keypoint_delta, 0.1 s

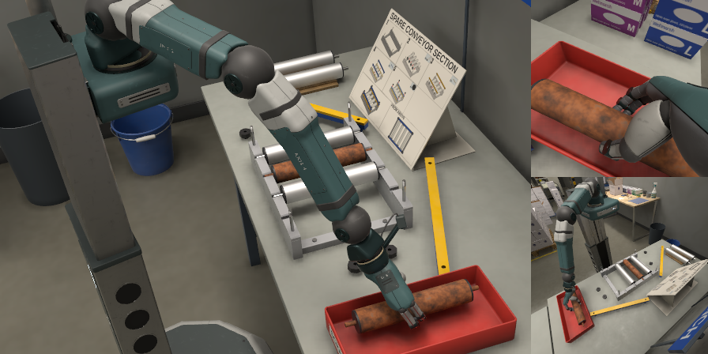R 165 1163 1048, 34 88 33, 23 27 -94, 43, tips 15 18 124, 24 76 125, 6 76 125. Base. Camera 1220, -7 60 79, 99 12 0

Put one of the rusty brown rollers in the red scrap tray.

R499516501504504486497496512t503532491i498482497m499483495 B500500500
